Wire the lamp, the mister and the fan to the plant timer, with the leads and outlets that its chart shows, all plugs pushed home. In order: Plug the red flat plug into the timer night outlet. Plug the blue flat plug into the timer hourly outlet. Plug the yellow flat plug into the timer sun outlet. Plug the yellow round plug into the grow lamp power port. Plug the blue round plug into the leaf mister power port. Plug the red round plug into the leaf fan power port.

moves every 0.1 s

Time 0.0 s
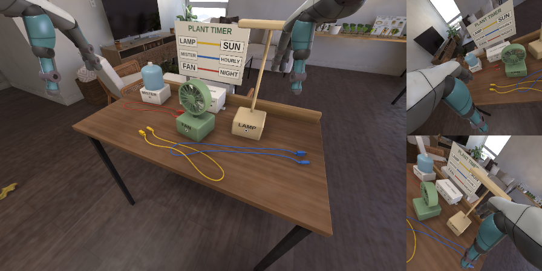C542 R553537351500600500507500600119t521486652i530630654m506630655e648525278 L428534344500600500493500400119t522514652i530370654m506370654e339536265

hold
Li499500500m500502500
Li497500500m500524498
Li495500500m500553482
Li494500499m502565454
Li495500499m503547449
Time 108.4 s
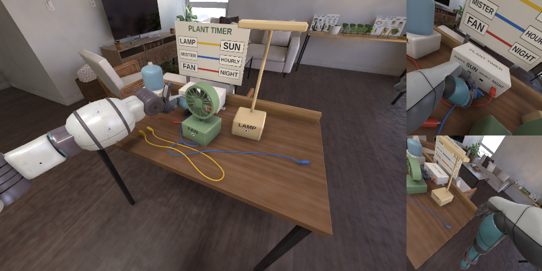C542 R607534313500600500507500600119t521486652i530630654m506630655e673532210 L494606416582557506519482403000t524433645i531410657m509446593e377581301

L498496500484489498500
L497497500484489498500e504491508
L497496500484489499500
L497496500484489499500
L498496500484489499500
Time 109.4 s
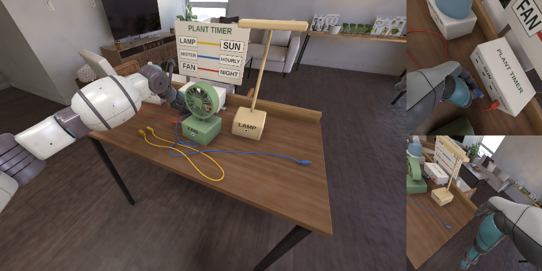C542 R607534313500600500507500600119t521486652i530630654m506630655e673532210 L491602416583556509550435444000t524433645i531410657m509446593e385574309

L498496500485488499500
L499495500485487499500
L499497500485487500500
L498496500486487500500
L498495500486487499500
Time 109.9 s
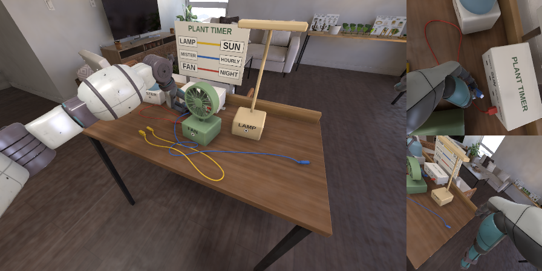C542 R607534313500600499507501600119t521486652i530630654m506630655e673532210 L489600416581557514559423476000t524433645i531410657m509446593e390570314

L500495499486487499500
L500495499486487499500
L502495499486486499500
L503496500487486499500e513492509
L505497502487486498500
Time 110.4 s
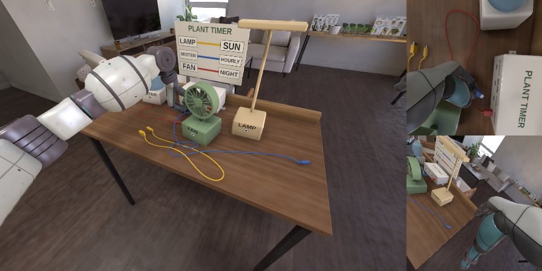C542 R607534313500600500507500600119t521486652i530630654m506630655e673532210 L490598416578559520558419511000t524433645i531410657m509446593e397567318

L505497503486487498500
L505498504486487498500
L506498504488487499500
L506499505490489499500
L505499503494494499500
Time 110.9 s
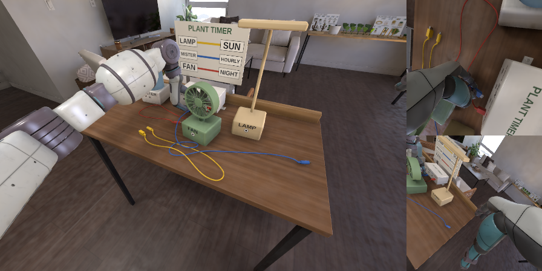C542 R607534313500600500507500600119t521486652i530630654m506630655e673532210 L492597418575561524549423541000t524433645i531410657m509446593e406565323

hold
hold
hold
hold
R500498500 L500501500
R500495500e500496500 Le500496499
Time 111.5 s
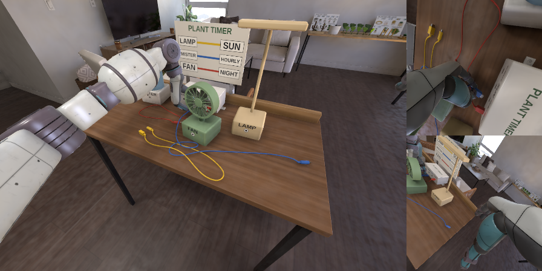C542 R607534313500600500507500600119t521486652i530630654m506630655e673532210 L493597418575561525548424543000t524433645i531410657m509446593e407565323

R500493500e500494500 Le500494498
R500491500e500492500 Le501493498
R500490499e500491501 L500502500e501495497
R500487500e500489501 Le501493497
R500486500e500488501 L500501500e501491497
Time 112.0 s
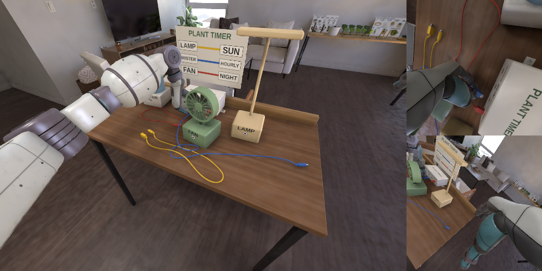C542 R607534314500600500507500600119t521486652i530630654m506630655e673533212 L493603420575561525548424543000t524433645i531410657m509446593e407567323

R500483500e500486501 Le501490496
R500482499e500485501 Le502489496
R500480499e500485502 Le502489496
R500480500e500486504 Le502489496
R500478501501500500500e499486505 Le503490496
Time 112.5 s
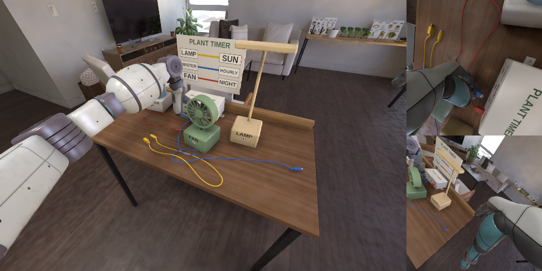C542 R607533316500600500507500600119t521486652i530630654m506630655e673535215 L493612422575561524548424543000t524433645i531410657m509446593e409571324

R500478501e499485505 L500501500e503489496
R500477500e499484505 Le503488496
R500478499e499483504 Le503488496
R500480500e499484503 L500500500e504488496
R500480500e499484503 Le504488496
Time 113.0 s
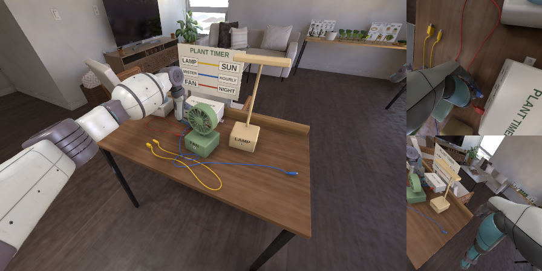C542 R607532319500600500507500600119t521486652i530630654m506630655e672538220 L493623425575561524548424543000t524433645i531410657m509446593e411575324

R500480500e499484503 Le504487496
R500481500e499483502 Le504487496
R500482500e499484502 Le505487496
R500482500e499484502 L499500499e506486495
R500481500e499481500 Le507484495
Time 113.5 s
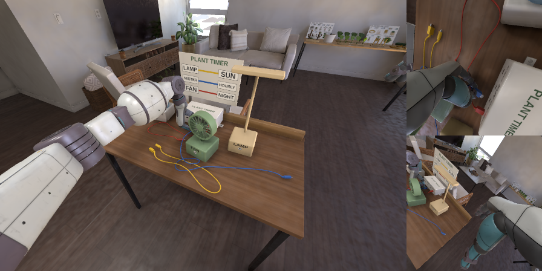C542 R607533322500600500507500600119t521486652i530630654m506630655e672541224 L493634428575561524548424543000t524433645i531410657m509446593e414580326

R500480500e499479499 Le508482495
R500481499e499480498 Le510482495
R500483500e499480496 L500500500e511482495
R500485500e499483497 Le510484495
R500488500e499488500 L500500500e509487496
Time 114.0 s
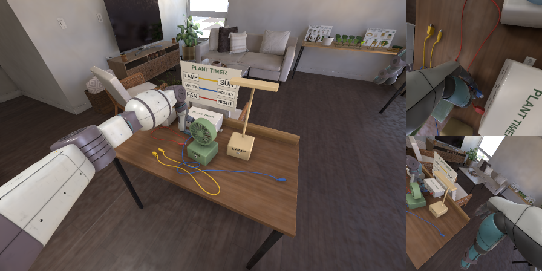C542 R608537327500600500507500600119t521486652i530630654m506630655e672543228 L494647433575561524548424543000t524433645i531410657m509446593e419583328

R500490500e499492501 L500499500e507489497
R500492501e499493502 Le505491497
R500494501e499496502 L500497500e504493498
R500496500500500500500e499499503 L500498500e503495498
R500498500 Le502497498
